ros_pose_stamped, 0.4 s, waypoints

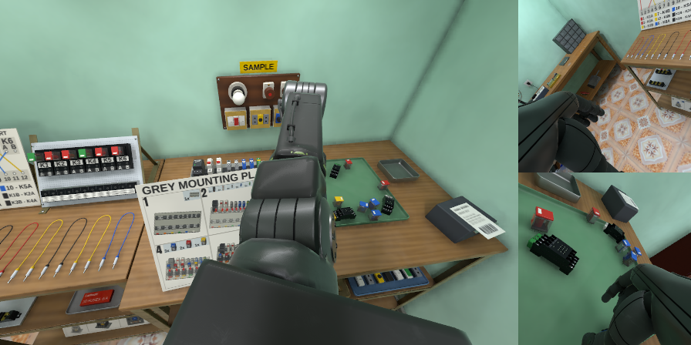R 16 -726 866, 2 1 -100, -91 40 -2, 27, tips 13 12 104, 13 67 106, 5 36 62, -8 34 56, -18 33 50. L 507 256 1161, 0 0 -100, -100 0 0, 81, tips 13 10 103, 18 -89 104, 3 -90 105, -11 -90 102, -24 -88 86. Base. Head -75 43. Camera 73 -82 1409, 19 -71 -68, -97 -26 0
right_pose: {position: {x: 0.0155, y: -0.7264, z: 0.8660}, orientation: {x: -0.546, y: 0.838, z: -0.003, w: 0.011}}
right_gripper: {position: 0.0273}
right_thumb: {thumb_x: 0.0129, thumb_y: 0.0118, thumb_z: 0.1044}
right_index: {index_x: 0.0128, index_y: 0.0671, index_z: 0.1057}
right_middle: {middle_x: 0.0055, middle_y: 0.0363, middle_z: 0.0620}
right_ring: {ring_x: -0.0080, ring_y: 0.0335, ring_z: 0.0555}
right_little: {little_x: -0.0179, little_y: 0.0327, little_z: 0.0496}
left_pose: {position: {x: 0.5067, y: 0.2564, z: 1.1609}, orientation: {x: 0.707, y: -0.707, z: -0.001, w: 0.001}}
left_gripper: {position: 0.0806}
left_thumb: {thumb_x: 0.0126, thumb_y: 0.0104, thumb_z: 0.1033}
left_index: {index_x: 0.0177, index_y: -0.0890, index_z: 0.1043}
left_middle: {middle_x: 0.0034, middle_y: -0.0895, middle_z: 0.1052}
left_ring: {ring_x: -0.0105, ring_y: -0.0901, ring_z: 0.1021}
left_little: {little_x: -0.0237, little_y: -0.0879, little_z: 0.0857}
base: {forward: 0.0000, left: 0.0000, turn_left: 0.000}
head: {pan: -1.309, tilt: 0.751}

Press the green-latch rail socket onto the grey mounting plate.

right_pose: {position: {x: -0.0101, y: -0.7559, z: 0.8655}, orientation: {x: -0.614, y: 0.789, z: -0.004, w: 0.001}}
right_gripper: {position: 0.0270}
right_thumb: {thumb_x: 0.0130, thumb_y: 0.0121, thumb_z: 0.1044}
right_index: {index_x: 0.0127, index_y: 0.0675, index_z: 0.1056}
right_middle: {middle_x: 0.0055, middle_y: 0.0363, middle_z: 0.0616}
right_ring: {ring_x: -0.0080, ring_y: 0.0335, ring_z: 0.0556}
right_little: {little_x: -0.0179, little_y: 0.0327, little_z: 0.0493}
left_pose: {position: {x: 0.5067, y: 0.2568, z: 1.1608}, orientation: {x: 0.707, y: -0.707, z: -0.001, w: 0.001}}
base: {forward: -0.0001, left: 0.0000, turn_left: 0.000}
